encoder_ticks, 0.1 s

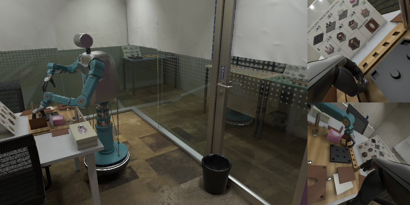R joints 28 61 -19 128 71 -72 -1, 418 -248 949, 0 1 -100, 71 71 0, 96, tips 15 -20 119, 21 113 120, 4 114 121. L joints 35 15 -39 91 8 -73 36, 550 113 788, 0 0 -100, -100 7 0, 16, tips 15 -31 124, 23 -60 125, 7 -63 125. Torso joints 298. Base. Camera 530 2005 1517, -45 -82 -34, -87 49 -2
2361,2747,1837,3506,2856,1231,2042,96,15,-20,119,21,113,120,4,114,121,2450,2218,1600,3082,2136,1220,2458,16,15,-31,124,23,-60,125,7,-63,125,298,0,0,2048

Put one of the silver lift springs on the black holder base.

2361,2747,1837,3506,2856,1231,2042,96,16,-20,119,21,114,120,4,114,121,2451,2216,1599,3085,2135,1215,2459,1,16,-42,121,22,-55,123,6,-59,123,298,0,0,2048
